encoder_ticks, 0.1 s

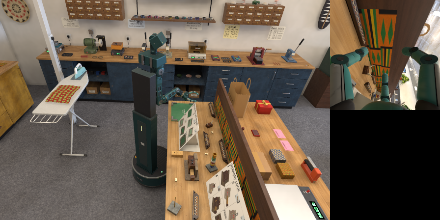R joints 12 -4 105 -30 -61 77, 456 -256 170, 34 -94 -10, -41 -24 88, 91, tips 0 -53 153, 46 27 152, -47 27 153. Torso joints 796. Base. Camera -1329 -1066 1411, 67 46 -59, 58 -81 3
2184,2003,3248,1701,1354,2928,91,0,-53,153,46,27,152,-47,27,153,796,0,0,2048

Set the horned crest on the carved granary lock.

2274,2055,3203,1733,1355,3054,91,0,-53,153,46,27,152,-47,27,153,796,0,0,2048
